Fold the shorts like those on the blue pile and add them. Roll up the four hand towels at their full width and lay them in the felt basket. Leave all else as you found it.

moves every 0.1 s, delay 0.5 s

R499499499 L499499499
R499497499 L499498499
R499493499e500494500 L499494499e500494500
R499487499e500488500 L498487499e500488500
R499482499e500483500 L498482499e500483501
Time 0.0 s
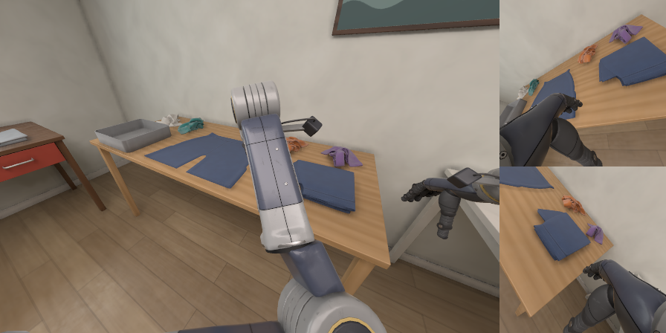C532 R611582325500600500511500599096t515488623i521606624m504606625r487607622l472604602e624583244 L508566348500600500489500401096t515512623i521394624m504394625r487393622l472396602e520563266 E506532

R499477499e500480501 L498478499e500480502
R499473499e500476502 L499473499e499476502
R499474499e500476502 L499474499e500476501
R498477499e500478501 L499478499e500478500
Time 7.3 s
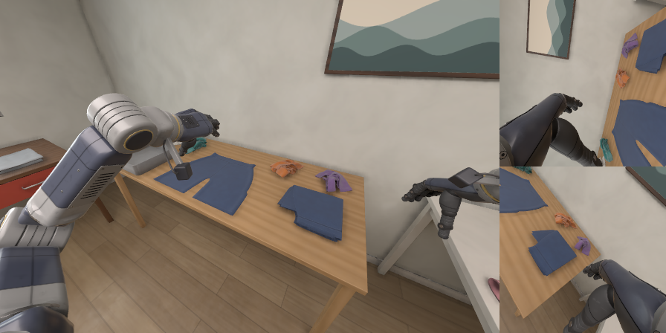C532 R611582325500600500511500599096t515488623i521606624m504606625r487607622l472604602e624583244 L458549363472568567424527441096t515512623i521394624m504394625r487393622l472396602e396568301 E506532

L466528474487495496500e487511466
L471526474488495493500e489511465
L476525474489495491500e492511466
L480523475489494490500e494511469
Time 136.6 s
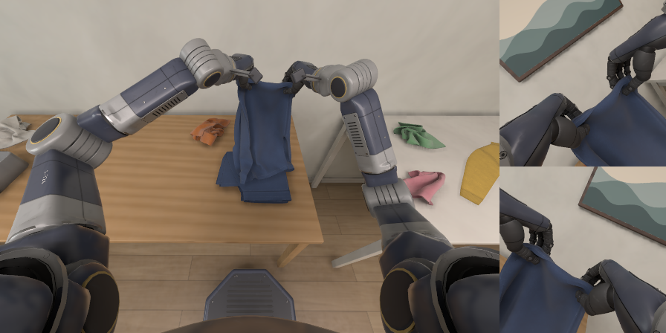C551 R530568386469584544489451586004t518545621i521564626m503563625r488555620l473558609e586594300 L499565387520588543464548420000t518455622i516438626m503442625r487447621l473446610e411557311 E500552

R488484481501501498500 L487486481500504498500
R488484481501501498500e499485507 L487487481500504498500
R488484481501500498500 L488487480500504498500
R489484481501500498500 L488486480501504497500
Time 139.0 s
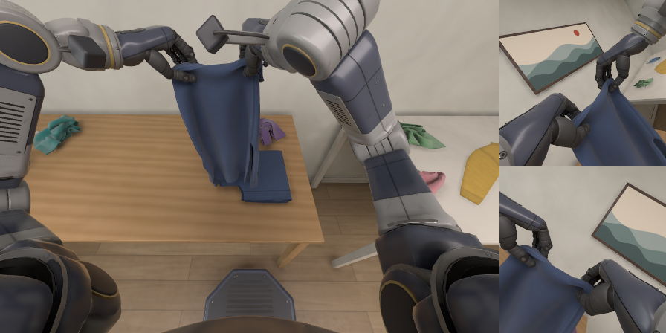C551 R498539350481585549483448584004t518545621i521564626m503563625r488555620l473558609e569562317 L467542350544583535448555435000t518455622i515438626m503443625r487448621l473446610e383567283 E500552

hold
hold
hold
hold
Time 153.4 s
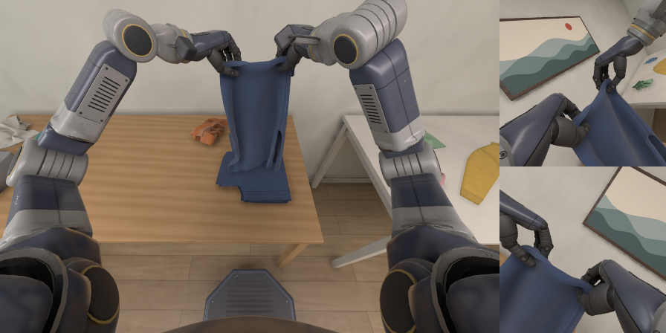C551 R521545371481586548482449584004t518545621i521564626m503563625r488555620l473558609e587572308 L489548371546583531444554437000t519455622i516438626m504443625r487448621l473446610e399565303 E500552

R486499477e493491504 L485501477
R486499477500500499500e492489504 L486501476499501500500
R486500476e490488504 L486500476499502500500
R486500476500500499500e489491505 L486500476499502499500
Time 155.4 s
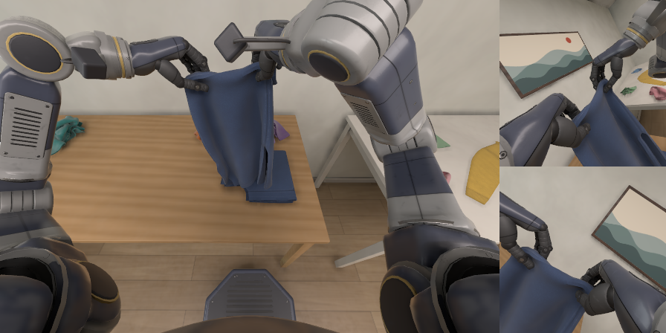C551 R505539345485586549481449584004t518545621i521564626m503563625r488555620l473558609e577557315 L474545345552581525442556441000t519454622i516438626m504443625r487448621l473446610e387573286 E500552

B500557500
B499560500
B499562500
B500564500
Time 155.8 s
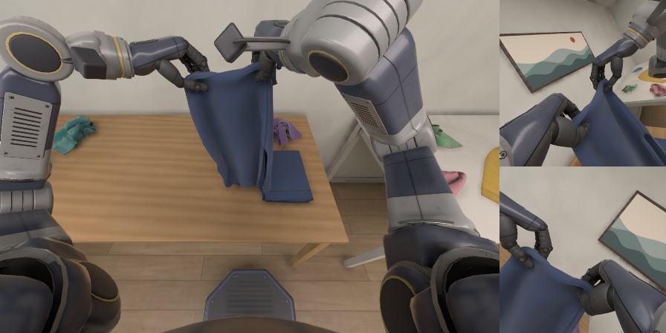C551 R505539345485586549481449584004t518545621i521564626m503563625r488555620l473558609e579557315 L474545345552581525442556441000t519454622i516438626m504443625r487448621l473446610e388573286 E500552

B500566500
B500567500
B500567501
B499567501
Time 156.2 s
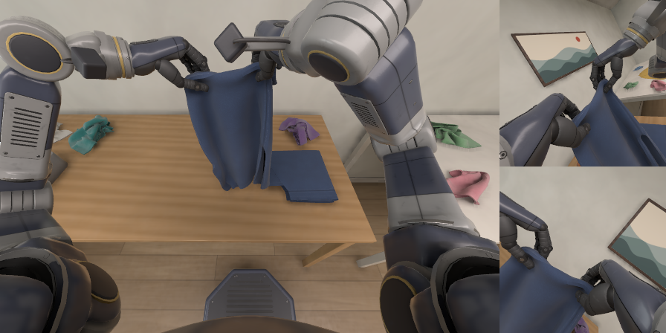C551 R505539345486586549481449584004t518545621i521564626m503563625r488555620l473558609e580557315 L474545345552581525442556441000t519454622i516438626m504443625r487448621l473446610e389573286 E500552

B499565500
B500563500
B500561500
B500558500
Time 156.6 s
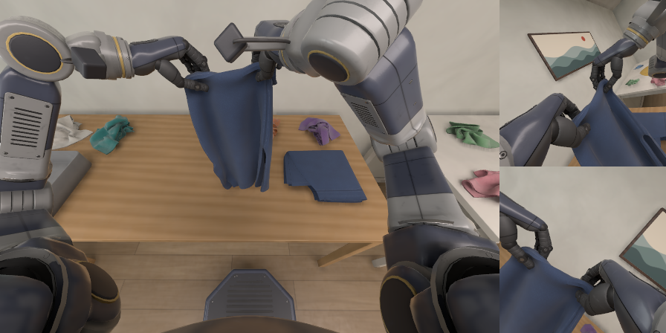C551 R505539345486586549481449584004t518545621i521564626m503563625r488555620l473558609e580557315 L474545345552581525442556441000t519454622i516438626m504443625r487448621l473446610e390573287 E500552

B500554500
B499550500
B499546500
B500541500
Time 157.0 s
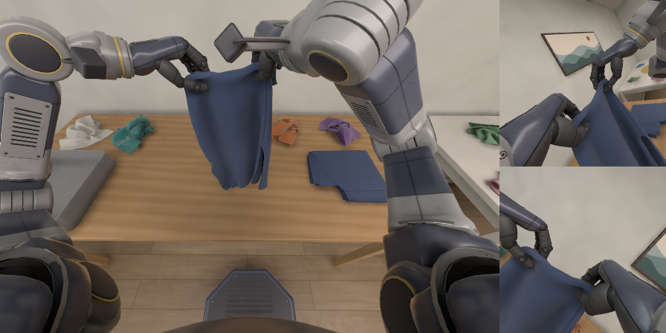C551 R505539345486586549480449584004t518545621i521564626m503563625r488555620l473558609e580557315 L474545345553581525442556441000t519454622i516438626m504443625r487448621l473446610e390573287 E500552

B500535500
B500529500
B500523500
B500517500
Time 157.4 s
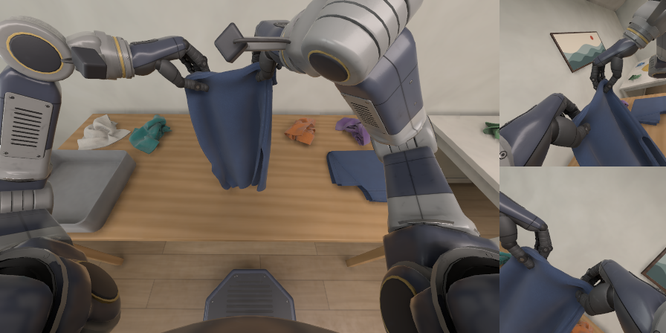C551 R505539345486586549480449584004t518545621i521564626m503563625r488555620l473558609e580557315 L474545345553581525442556441000t519454622i516438626m504443625r487448621l473446610e389573286 E500552

B500510500
B500504500
hold
hold
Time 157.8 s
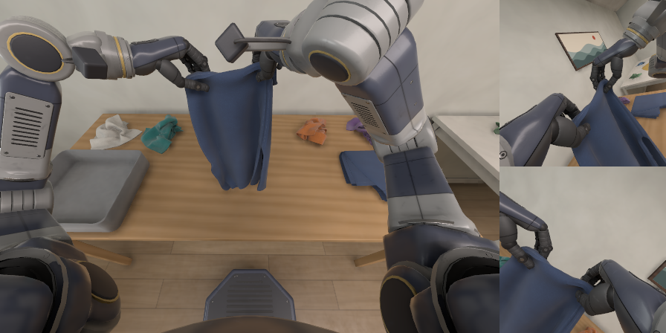C551 R505539345486586549480449584004t518545621i521564626m503563625r488555620l473558609e579557315 L474545345553581525442556441000t519454622i516438626m504443625r487448621l473446610e388573287 E500552

hold
hold
hold
hold
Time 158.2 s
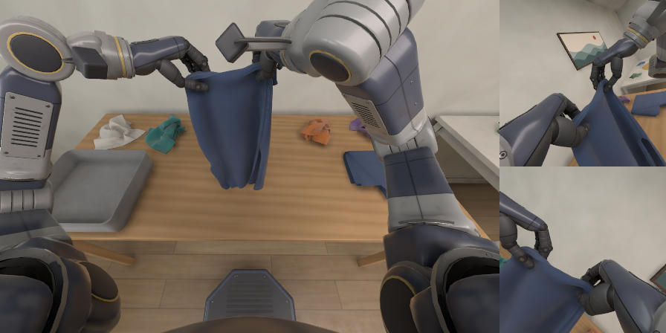C551 R505539345486586549481449584004t518545621i521564626m503563625r488555620l473558609e577557315 L474545345553581525442556441000t519454622i516438626m504443625r487448621l473446610e387573287 E500552

hold
hold
hold
hold
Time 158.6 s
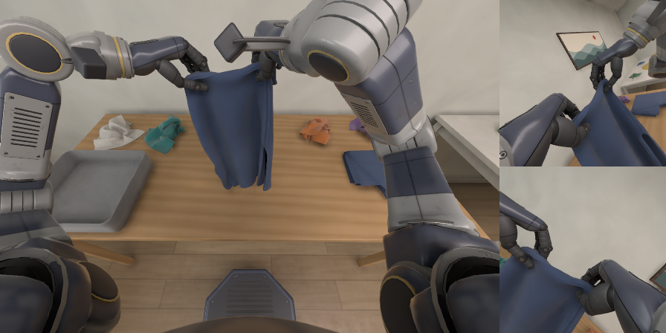C551 R505539345486586549481449584004t518545621i521564626m503563625r488555620l473558609e577557315 L474545345552581525442556441000t519454622i516438626m504443625r487448621l473446610e386573287 E500552

hold
hold
hold
hold
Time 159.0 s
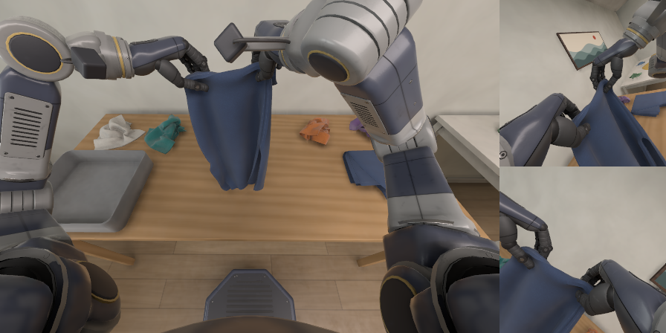C551 R505539345486586549481449584004t518545621i521564626m503563625r488555620l473558609e576557315 L474545345552581525442556441000t519454622i516438626m504443625r487448621l473446610e386573287 E500552

hold
hold
hold
hold
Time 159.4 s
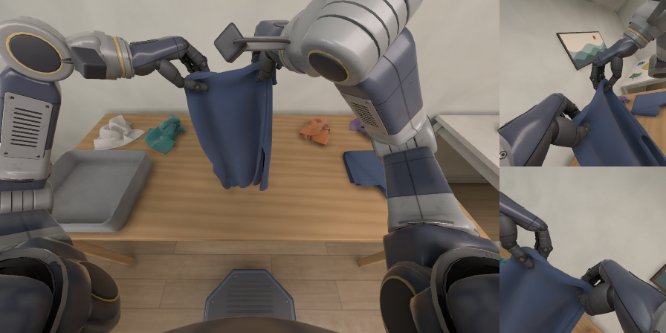C551 R505539345486586549481449584004t518545621i521564626m503563625r488555620l473558609e577557315 L474545345552581525442556441000t519454622i516438626m504443625r487448621l473446610e386573287 E500552

hold
hold
hold
hold
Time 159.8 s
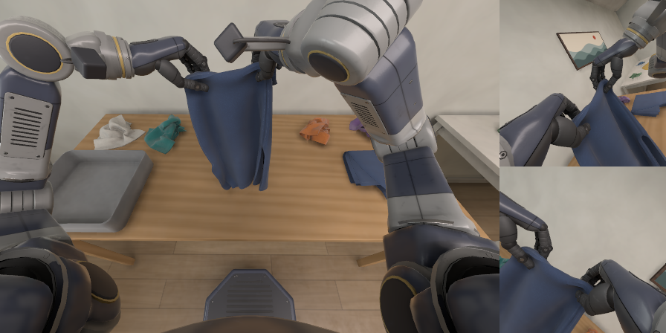C551 R505539345486586549481449584004t518545621i521564626m503563625r488555620l473558609e577557315 L474545345552581525442556441000t519454622i516438626m504443625r487448621l473446610e386573287 E500552

hold
hold
hold
hold
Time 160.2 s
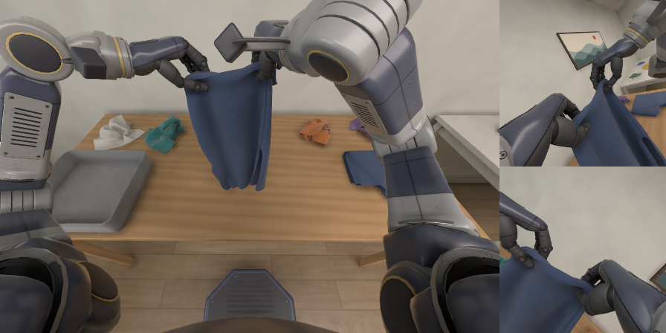C551 R505539345486586549481449584004t518545621i521564626m503563625r488555620l473558609e577557315 L474545345552581525442556441000t519454622i516438626m504443625r487448621l473446610e386573287 E500552

hold
hold
hold
hold
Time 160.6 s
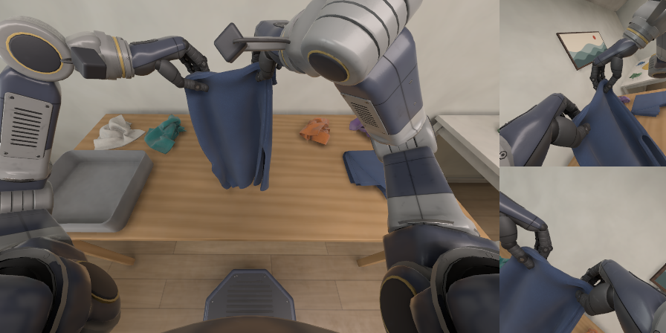C551 R505539345486586549481449584004t518545621i521564626m503563625r488555620l473558609e577557315 L474545345552581525442556441000t519454622i516438626m504443625r487448621l473446610e386573287 E500552

hold
hold
hold
hold
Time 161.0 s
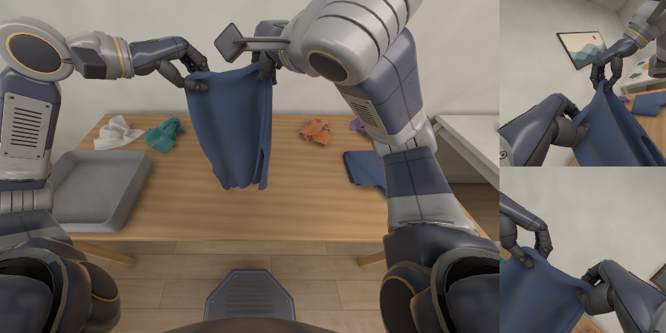C551 R505539345486586549481449584004t518545621i521564626m503563625r488555620l473558609e577557315 L474545345552581525442556441000t519454622i516438626m504443625r487448621l473446610e386573287 E500552

hold
hold
hold
hold
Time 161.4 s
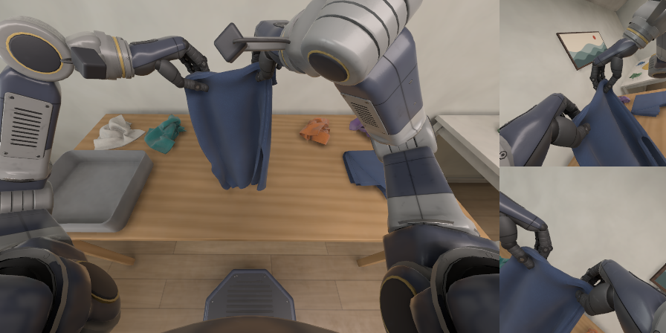C551 R505539345486586549481449584004t518545621i521564626m503563625r488555620l473558609e577557315 L474545345552581525442556441000t519454622i516438626m504443625r487448621l473446610e386573287 E500552

hold
hold
hold
hold
hold
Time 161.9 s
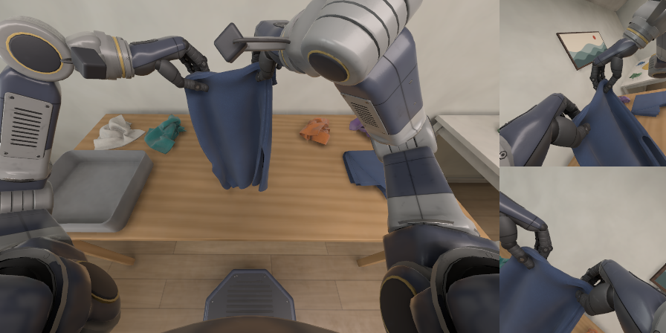C551 R505539345486586549481449584004t518545621i521564626m503563625r488555620l473558609e577557315 L474545345552581525442556441000t519454622i516438626m504443625r487448621l473446610e386573287 E500552

hold
hold
hold
hold
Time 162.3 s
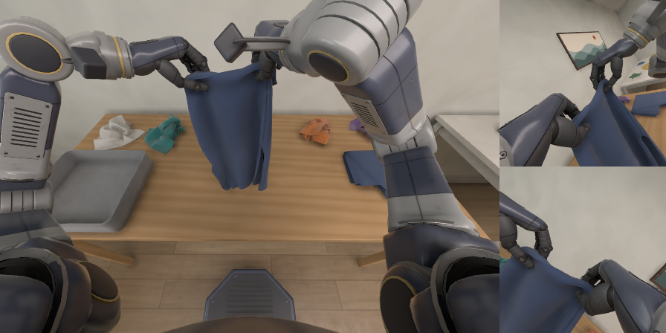C551 R505539345486586549481449584004t518545621i521564626m503563625r488555620l473558609e577557315 L474545345552581525442556441000t519454622i516438626m504443625r487448621l473446610e386573287 E500552

hold
hold
hold
hold
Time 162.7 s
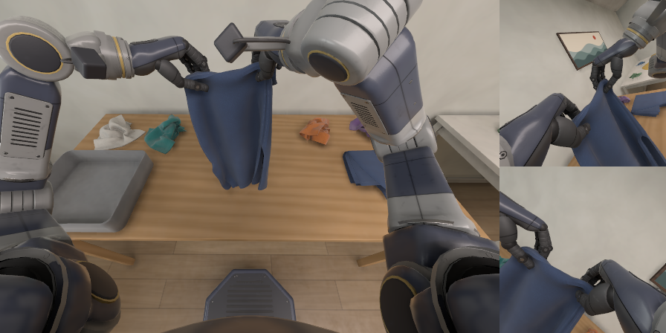C551 R505539345486586549481449584004t518545621i521564626m503563625r488555620l473558609e577557315 L474545345552581525442556441000t519454622i516438626m504443625r487448621l473446610e386573287 E500552

hold
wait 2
R500503490e506495498 L500503490
R499507482e510489496 L499507482
R500508478e510487495 L499508479
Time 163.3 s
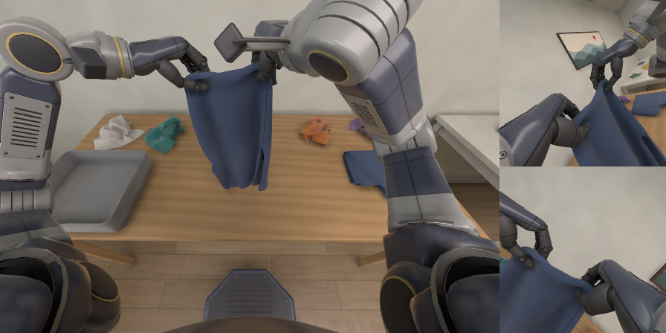C551 R505539345486586549481449584004t518545621i521564626m503563625r488555620l473558609e577557315 L474545345552581525442556441000t519454622i516438626m504443625r487448621l473446610e386573287 E500552

R500508478500501500500e509487496 L499508479500501500500
R499508479e508485496 L499508480
R499509482e508482494 L500509483
R502509494499501500500e512488493 L502509496499500499500
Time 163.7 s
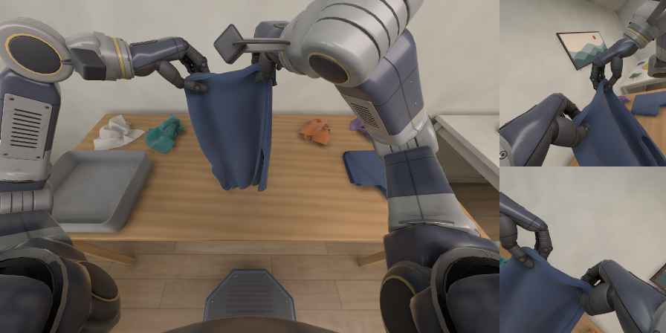C551 R505540343486586549481449584004t518545621i521564626m503563625r488555620l473558609e577556314 L474545344552581525442556441000t519454622i516438626m504443625r487448621l473446610e386574285 E500552

R504508508499502500500e515491491 L504509510498499498500
R505509515498503500500e512499494 L505509518497499498500
R505509516498503500500e506506498 L504509519498499498500
R504508515499502500500e505509499 L504508518498498498500
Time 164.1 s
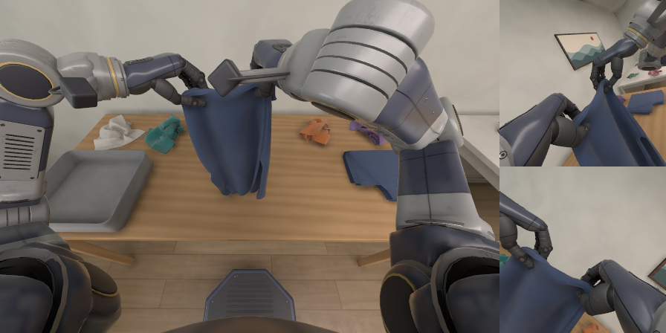C551 R504544335486586549481449584004t518545621i521564626m503563625r488555620l473558609e581549313 L473549335553581525442556441000t519454622i516438626m504443625r487448621l473446610e384579280 E500552

R504508515499502500500e505510499 L504508517498498498500
R504507515499502500500e503508499 L503508516498498498500
R503507515499502500500e504506499 L503507516499497498500
R503507515t502527485 L503506516499497498500
